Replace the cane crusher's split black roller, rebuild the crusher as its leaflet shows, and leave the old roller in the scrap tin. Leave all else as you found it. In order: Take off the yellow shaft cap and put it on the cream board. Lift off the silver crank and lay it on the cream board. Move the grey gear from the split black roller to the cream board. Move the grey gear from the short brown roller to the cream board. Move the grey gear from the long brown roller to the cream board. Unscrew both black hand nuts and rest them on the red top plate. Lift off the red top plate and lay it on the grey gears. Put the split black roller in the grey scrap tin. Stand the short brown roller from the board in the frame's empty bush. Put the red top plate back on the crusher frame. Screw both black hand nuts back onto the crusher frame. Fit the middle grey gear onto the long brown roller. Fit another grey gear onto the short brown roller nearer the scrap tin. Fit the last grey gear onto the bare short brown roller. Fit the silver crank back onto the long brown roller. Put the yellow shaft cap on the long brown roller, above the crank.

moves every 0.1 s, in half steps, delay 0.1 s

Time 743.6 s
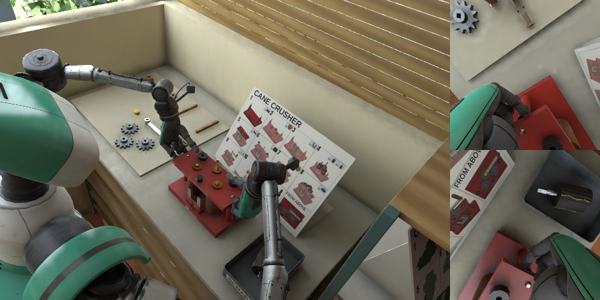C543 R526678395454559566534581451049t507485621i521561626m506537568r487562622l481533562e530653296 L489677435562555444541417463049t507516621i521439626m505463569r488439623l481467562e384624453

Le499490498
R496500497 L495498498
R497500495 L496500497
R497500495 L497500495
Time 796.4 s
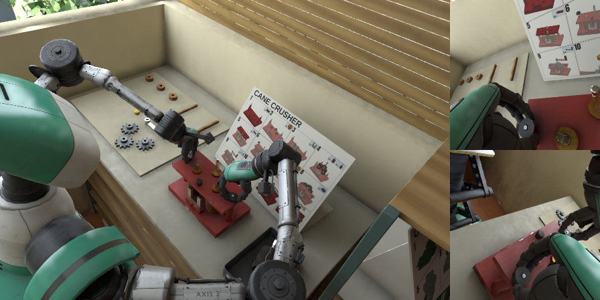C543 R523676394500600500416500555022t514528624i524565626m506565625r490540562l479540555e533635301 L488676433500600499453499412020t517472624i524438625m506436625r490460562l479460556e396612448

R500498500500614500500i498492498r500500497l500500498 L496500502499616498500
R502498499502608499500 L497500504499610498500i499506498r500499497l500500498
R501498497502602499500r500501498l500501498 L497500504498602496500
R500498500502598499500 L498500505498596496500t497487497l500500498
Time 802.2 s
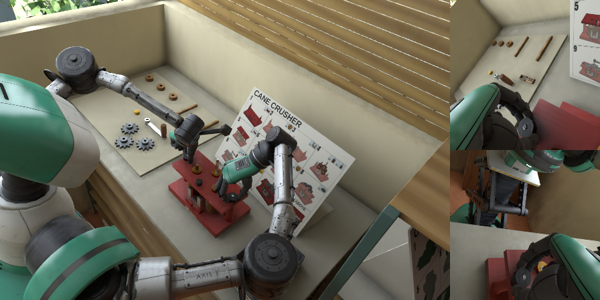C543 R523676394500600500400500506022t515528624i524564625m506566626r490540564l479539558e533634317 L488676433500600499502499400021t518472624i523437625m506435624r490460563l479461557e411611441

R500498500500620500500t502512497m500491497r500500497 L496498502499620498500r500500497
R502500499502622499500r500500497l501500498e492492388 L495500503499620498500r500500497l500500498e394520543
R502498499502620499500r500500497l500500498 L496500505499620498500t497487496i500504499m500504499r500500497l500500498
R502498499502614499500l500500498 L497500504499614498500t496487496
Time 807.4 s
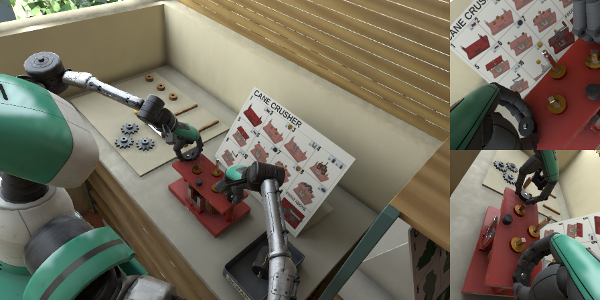C543 R522677394500600499471501596021t516530624i524566625m506567625r490540561l479539555e531633290 L487676433499600500407499463021t517471624i524435624m506434624r490460562l479460556e386626454

R502498499502604499500l500500498 L502498504499604498500t498486496i499507498m500507498r500500497l500499498
R504498500502586499500r500501497l500500498 L504496503498586496500t498486496i499508498m500508498l500500498
R504498500502548499500 L504496503498548496500r500499497l500500498
Lt496485496m500506498l500499498
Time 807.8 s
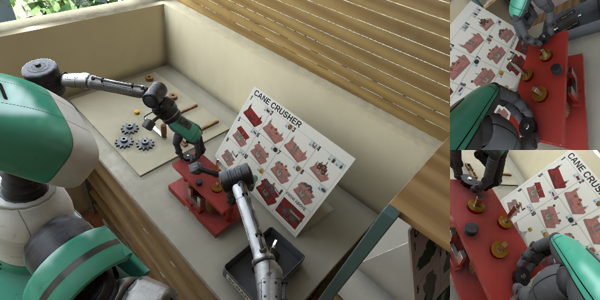C543 R522677394499600500533500594021t515529624i524565625m505566625r490541558l479540553e530631287 L487676433500600500403500525020t519471624i524436625m506436625r490460559l479459553e381632455

Rt501513496m501493497r500501498l500501499
Lr499499499
hold
R502498499500502500500i498493498r500502499l500501499 L501498502500502500500
R502498499500506500500 L501498502500506500500t494484495r500498499
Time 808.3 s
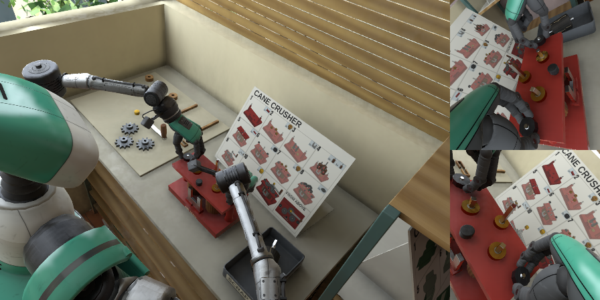C543 R522677394500600500536500593021t516530624i524566625m506566625r490542556l478541552e530631287 L487676433500600500404501527021t519471624i524436625m506436625r490458556l478458551e381633455

R502498499500516500500 L503498501500516500500
R502498499498530501500e503488514 L503498501500532500500
R503498501497556499500 L503498501500556500500
R503498501497582499500 L503498501500580500500e547520495
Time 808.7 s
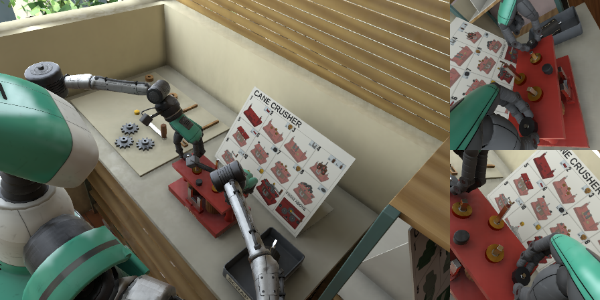C543 R522677394499600500555501584021t514530624i524566625m507566625r490543556l478542551e530629291 L487676433500600500412500547020t518471624i524436625m506435625r490457556l478458551e384635455

R503498501500596500500 L504498503499596498500
R501498502500598500500e507472589 L504496503499600498500t493485495i499507498
R501500502499598498500t506513496m499495498 L504496500499600498500
R501500502497594499500 L504496498500596500500t490485495e592498469
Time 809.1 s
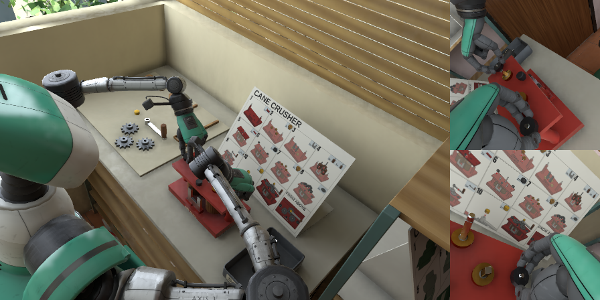C543 R523677394499600501595501532020t509529623i524565625m507564624r490543556l478542551e532625307 L488676434501600500459500591021t516471624i524433625m506437624r490457556l478458551e399639452

R499498503499564498500t510515496m499496499 L500496496498566501500i499511497m501504498
R497498504499528498500t513515496m500499500 L500496496498530501500
Rm500501501 Lt503486496i498511497m501504499
Rt515514496m500498499
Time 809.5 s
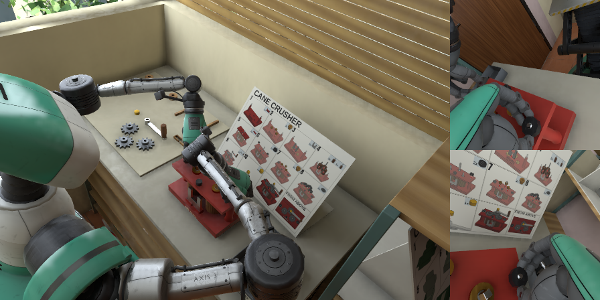C543 R523677393500600500600500504017t508530623i523564624m506561623r490543556l478542551e531623315 L488676433501600499487501599018t509470623i524435625m506438624r490457556l478458551e407638449

Rt515514497 Lt506485497
Ri499493498 L497500499501508502500
R499498507 L496500502501520502500t507484496
Rt515514496m500499500 L496500502500532500500
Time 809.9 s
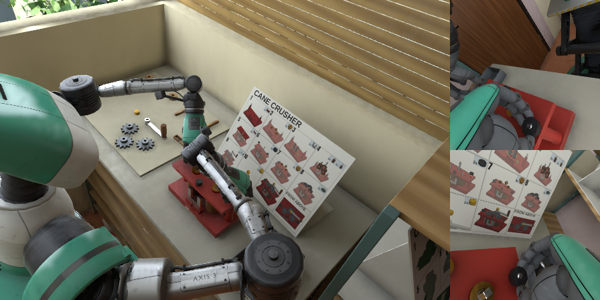C543 R523677393500600500600500504017t509530623i523565624m506560623r490543556l478542551e531623315 L488676433501600500491501600019t510471624i524436625m507438624r490457556l478458551e408638448

L496500502500540500500
L496500502500536500500
hold
L495500503
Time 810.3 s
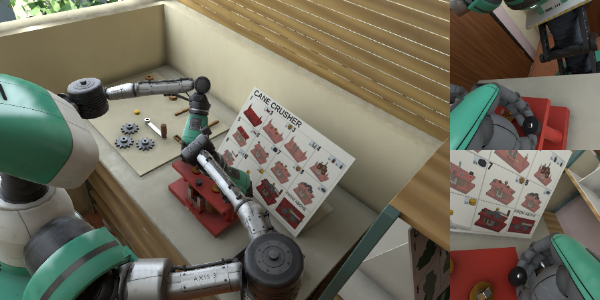C543 R523677393500600500600500504017t509530623i523564624m506560623r490543556l478542551e531623315 L488676433501600499515500599019t515471624i523435625m507439624r490457556l478458551e414638445

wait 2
Rt508508499i499496499 Lt502490497i499506498m500501499
Rt501501500i500499500m500499500 Lt500499500i500501500m500501500
Rt500499500i500501500m500501500 Lt500501500i500499500m500499500
Rt501499500i500502500m500502500 Lt500502500i500499500m500499500
Rt503499500i500503500m500503500 Lt500502500i500498500m500498500
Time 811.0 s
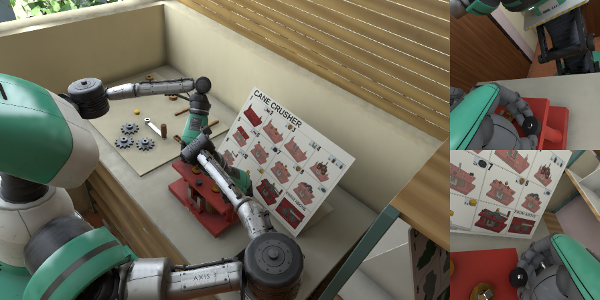C543 R523677393501600500600499504019t506528623i523565625m506560623r490543556l478542551e531623315 L488676433501600499515501599022t514473625i523433626m507438624r490457556l478458551e415638445

Rt503499500i500503500m500503500 L496500502t500502500i500498500m500498500
Rt505492500i500509500m500511500r500499502l500499501 L498500501501500502500t501507500i500492500m500491500r500501502l500501501
Rt506489500i500509500m500515501r500498506l501498505 Lt501509500i500491500m500486500r500502506l500500503
Rt506492501i500506501m500511502r500499504l500499504 Li500494500r500501504l500501503
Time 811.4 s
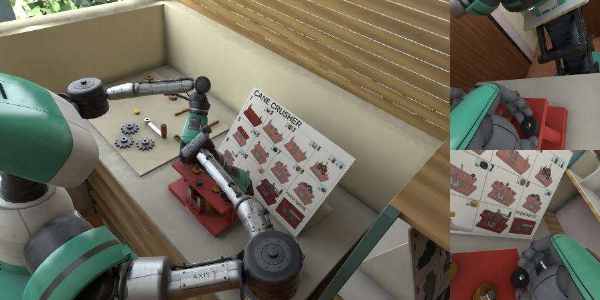C543 R523676394500600500600500504029t509524623i523570625m506566623r490543556l478542551e531623316 L488676433501600499515500599030t514476624i523429626m507433625r490457556l478458551e414638445

Rt503497501m500504502r500497504l501498504 Lm500495501r500503504l501502506
Rr500498504l501498503 Lt500501500m500501501r500502504
Rt500501500l501499503 Lm500502500l500500503
R500492500 L500492500r500500502l500500502
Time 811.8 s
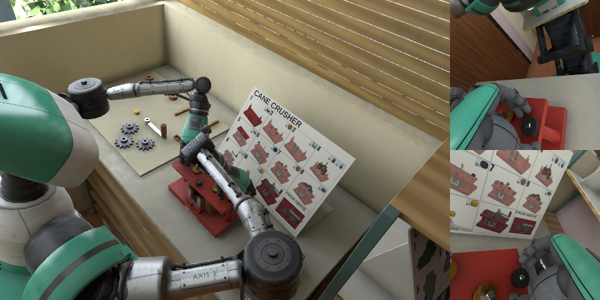C543 R523677394500600500600500504045t515516624i523576626m506577626r490539563l479538557e531623316 L488676433500600500515500599045t515483624i523423626m507423626r490461563l479461558e415638445

R500478500501498502500r500500502l500500501 L500478500500496500500r500500502
R500470500501492502500l500500501 L500468500500488500500e489482506
R499472498500482500500r500501501l500500501 L499472498500476500500r500499501e477484512
R499480498500474500500r500501501 L497482499500466500500r500499501
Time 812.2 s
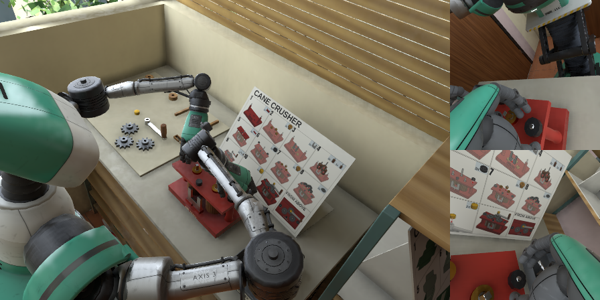C543 R523673394499600500600501508044t515517624i523576626m506577626r490539565l479539559e531622313 L488672433500600500510500599044t515483624i523423626m507424625r490461565l479461559e413635446

R500484500500468500500 L497488499500462500500
R500490500500466500500 L498490501500462500500
R500490500500466500500 L500492500500462500500
R500490500500468500500e502500465 L500492500499460498500
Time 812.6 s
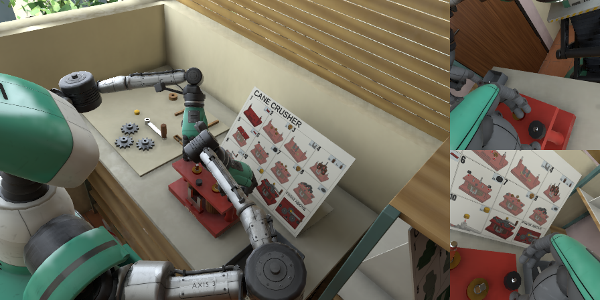C543 R523670394500600500596500530044t515517624i523576626m506577626r490540566l479539559e532623307 L488669433500600500484500599044t515483624i523423626m507424625r490460566l479461559e406635449

R499492498500468500500e500500466 L499494498499460498500
R499492498500466500500e500504466 L499494498500462500500
R500492500502466499500e499508469 L499494498500462500500
R502494499502466499500e498508467 L499492498500462500500
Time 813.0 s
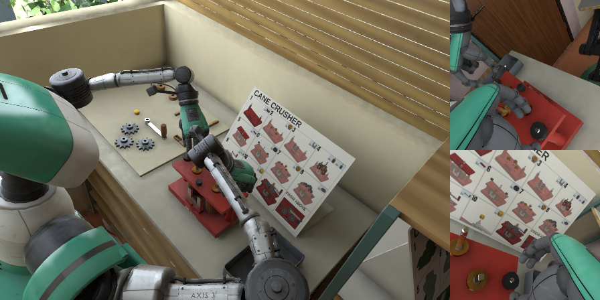C543 R523668394500600499586501551044t515517624i523576626m506577626r490540566l479539559e531623301 L488668433500600500458500591044t515483624i523423626m507424625r490460566l479461559e398635452

R500494500500468500500 L500492500500462500500
R499494498501468502500 L500494500500462500500
R500494500501466502500 L499496498499462498500e465488507
R502494499500466500500 L499494498499460498500
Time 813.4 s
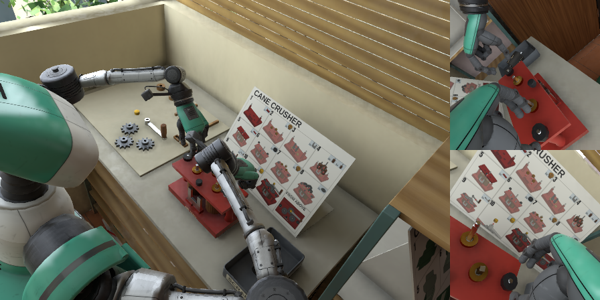C543 R523667394500600500572500569044t515517624i523576626m506577626r490540566l479539559e531625295 L488667433500600500435500576044t515483624i523423626m507424625r490460566l479461559e392633453

R500492500500466500500 L498492501500460500500
R499492498500468500500 L498494501500462500500
R499492498501468502500 L499494498500462500500
R500494500501466502500 L499494498500462500500
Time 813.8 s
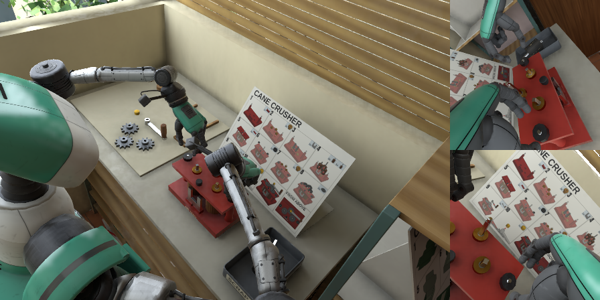C543 R523666394500600500556500583044t515517624i523576626m506577626r490540566l479539559e530627292 L488666433500600499419501558044t515483624i523423626m507424625r490460566l479461559e387631454

R500494500500466500500 L500494500500462500500
R502494499500466500500 L500494500500462500500e481476499
R500492500500468500500 L499494498500462500500
R500492500501468502500 L499492498500460500500
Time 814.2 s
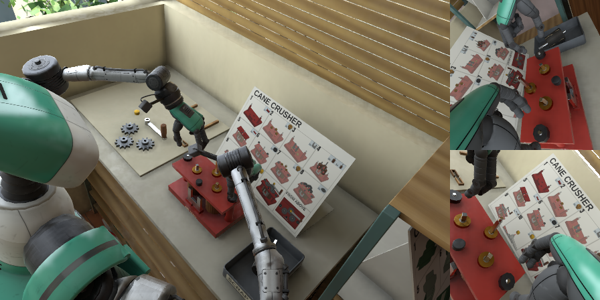C543 R523665394500600500535500594044t515517624i523576626m506577626r490540566l479539559e530628289 L488665433500600499406501534044t515483624i523423626m507424625r490460566l479461559e383628454

R500492500501466502500 L500494500500460500500
R500494500500466500500 L500494500500462500500
R499494498500470500500e500496496 L500494500501464502500
R500494500500474500500 L499496498501468502500
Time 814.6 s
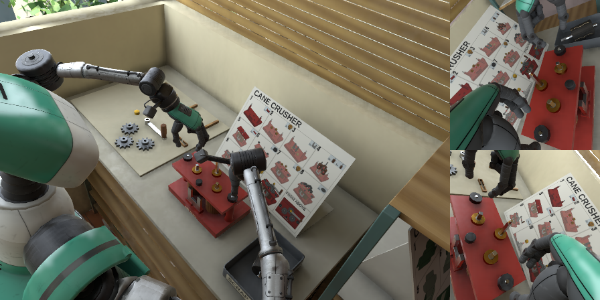C543 R523664394500600500512500599044t515517624i523576626m506577626r490540566l479539559e530629288 L488664433501600499400501507044t515483624i523423626m507424625r490460566l479461559e381624454

R500496500500480500500 L500496500500474500500
R500498500500486500500 L500496500500482500500
hold
hold
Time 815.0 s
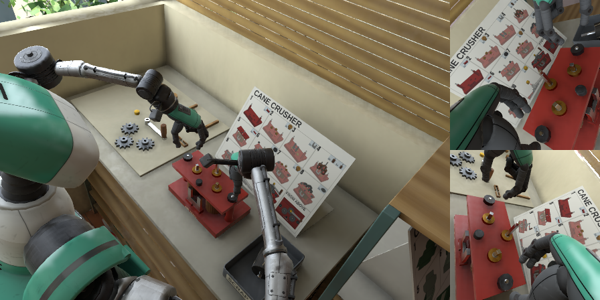C543 R523663394500600500497500600044t515517624i523576626m506577626r490540566l479539559e530629288 L488663433501600499401500488044t515483624i523423626m507424625r490460566l479461559e381622453

L499500498
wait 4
L499500498
hold
hold
hold
R501496493500504500500 L482508512500492500500
R503490485500508500500 L461518525500484500500e460502501
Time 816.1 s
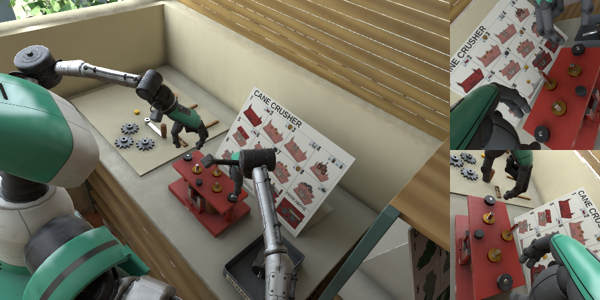C543 R523663394500600500497500600044t515517624i523576626m506577626r490540566l479539559e530629288 L488663432500600499401500488044t515483624i523423626m507424625r490460566l479461559e381622453

R506484474500514500500 L437528543500476500500e435510501
R509478466500518500500 L422532553500470500500e419516498
R511476458500524500500 L412540561500466500500e410524494
R515472456500526500500 L410540562501464502500e412524488
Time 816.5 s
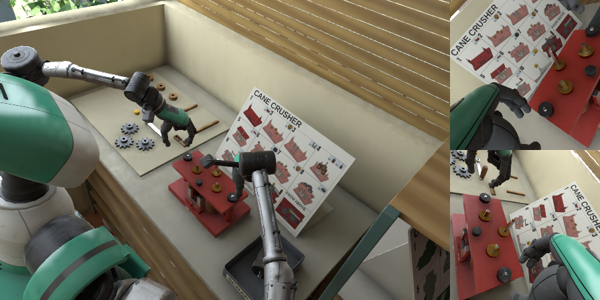C543 R525660388500600500507500600044t515517624i523576626m506577626r490540566l479539559e527629281 L474669442501600499405500470044t515483624i523423626m507424625r490460566l479461559e365625453

R516474453500526500500 L410542562501464502500e414526483
R516472453500526500500 L410542562501462502500
R514472454499526498500 L411542563500462500500
R513474452497526499500 L410542562499464503500
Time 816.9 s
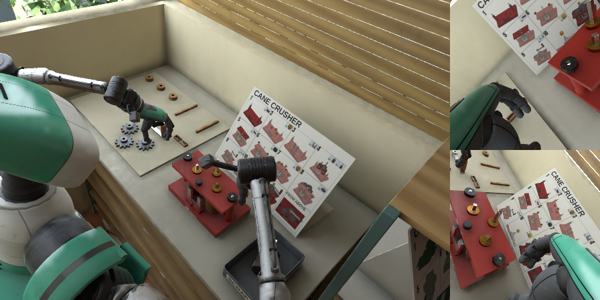C543 R527655380499600501523499597044t515517624i523576626m506577626r490540566l479539559e525630275 L459676453501600500414501449044t515483624i523423626m507424625r490460566l479461559e351629450

R514472454498526501500 L411542563499464503500
R514472454498526501500 L410542562501464502500
R514476458500524500500 L413540562501464502500
R511478465499520498500 L417538558501466502500
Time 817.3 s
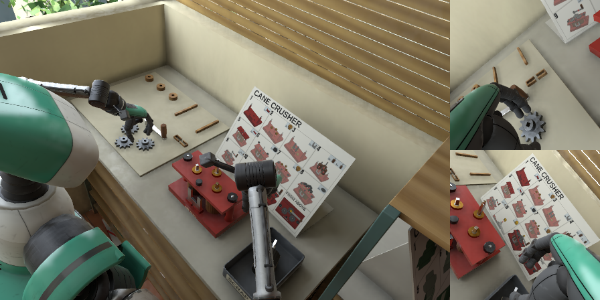C543 R530650371499600500541500591044t515517624i523576626m506577626r490540566l479539559e522632270 L440685466501600499430500429044t515483624i523423626m507424625r490460566l479461559e337635443

R508484473497516499500 L432532547500472500500
R506488481498512501500 L451522535500480500500
R503494489 L474512519501490502500
R502498495
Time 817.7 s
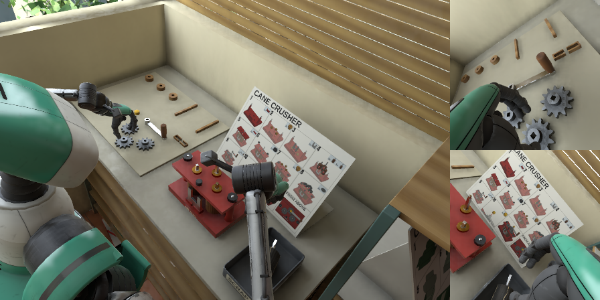C543 R532646364499600500552500585044t515517624i523576626m506577626r490540566l479539559e520633266 L425692477501600499446500416044t515483624i523423626m507424625r490460566l479461559e328638436

hold
hold
hold
L498518501t500495500i500506500m500505500
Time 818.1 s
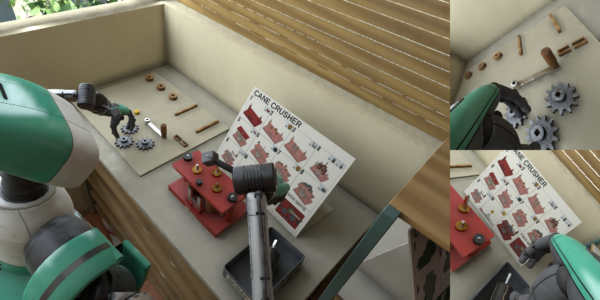C543 R532646364499600500552500585044t515517624i523576626m506577626r490540566l479539559e520633266 L425692477500600500447500416044t515483624i523423626m507424625r490460566l479461559e328638436

L495538503500498500500
L494550501t500495500i500506500m500505500
L497544499t500499500i500501500m500501500
L499528498t500495499i500503499m500502499r500500499
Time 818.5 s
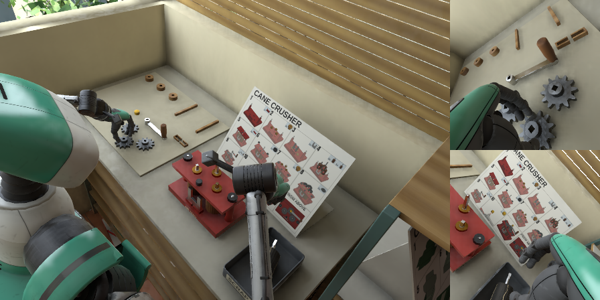C543 R532646364499600500552500585044t515517624i523576626m506577626r490540566l479539559e520633266 L424700477500600499447499415033t515478625i523430626m507429625r490460566l479461559e328639436

Lt500498500i500501500m500502500r499500500
Lt500496499i500502500
Lt500493499i500504500m500502500r500500498l500500498
Lm500502499r501500497
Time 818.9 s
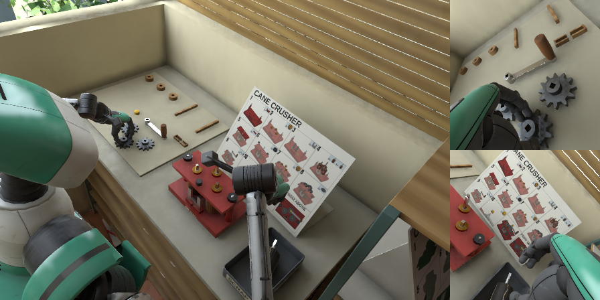C543 R532646364499600500552500585044t515517624i523576626m506577626r490540566l479539559e520633266 L425701477501600500447501415028t515475624i523431625m506431625r490460565l478461559e328639437

Lt501493499i500505499m500503499l501500497
L499504498t501492498i500506499m500503499r500500497
Lt501491498m500503500l500499498
Lt501490498i500504500m500503500r500499498l500499498
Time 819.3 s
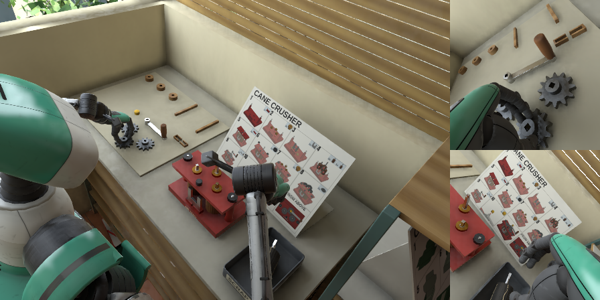C543 R532646364499600500552500585044t515517624i523576626m506577626r490540566l479539559e520633266 L424701477500600500447500415022t515472623i523436624m506434624r490460562l479461556e328639437

Lt501489498m500503500r500499498
L498502501t501488497i499505499m500504499l500500498
Lt501486496i499506498m499505498r500499498
Lt502485496i499508498l500499499
L500496500t502484495m500506498r499499498l500499499
L500486500t502482495i499508498
L501472502t502482495i499509497m500507498r500499498l500500499
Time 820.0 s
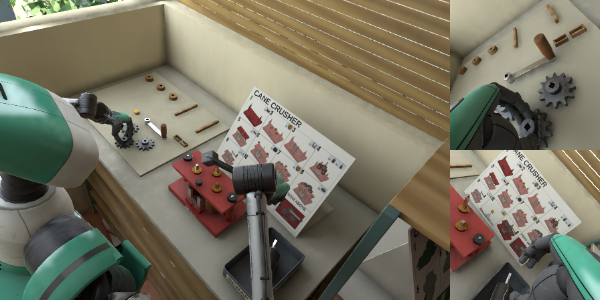C543 R532646364499600500552500585044t515517624i523576626m506577626r490540566l479539559e520633266 L424701477500600500447500415019t515471624i524437625m506437624r490458559l478459553e328639436

L501458502t502481494i498511496m499508497
L500460500
L499476498
Li498511497m500509497r500500499l500499499
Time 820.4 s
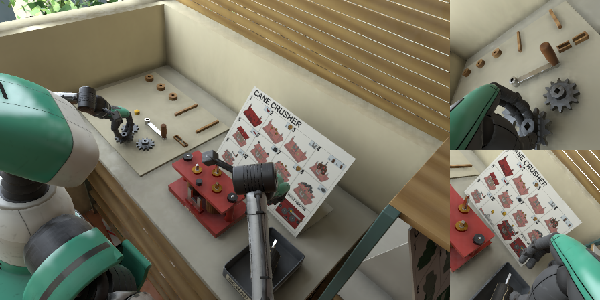C543 R532646364499600500552500585044t515517624i523576626m506577626r490540566l479539559e520633267 L424695477500600500447500415018t515469624i524437625m505436624r490457557l478459552e328639436

hold
hold
L517490489500504500500
L535480477500508500500
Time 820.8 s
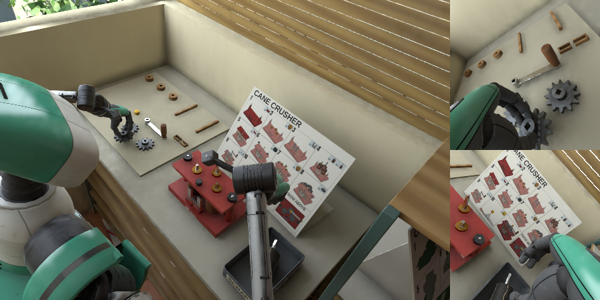C543 R532646364499600500552500585044t515517624i523576626m506577626r490540566l479539559e520633267 L424694477500600500447500415018t515470624i523437625m505437625r490457556l478458551e328639436

L559468462500514500500
L574460451500516500500e549480540
L583456442499518498500e560472540
L584452441501518497500
